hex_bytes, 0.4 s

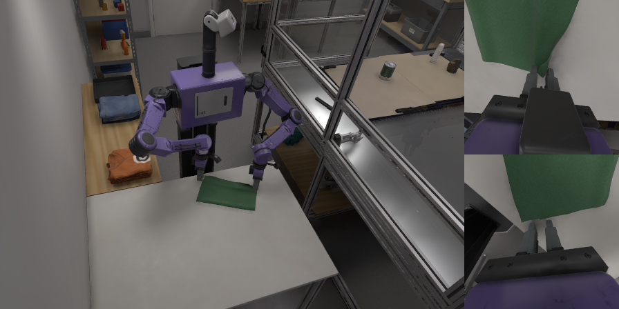R -68 1307 1146, -3 98 -21, -13 -21 -97, 20. L 219 1306 1102, -3 98 -21, 14 21 97, 20. Base. Camera 1329, 5 70 71, 100 -7 0

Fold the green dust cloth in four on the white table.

80275E77C8127FB801B4880589C77C7FD806801B33800800800
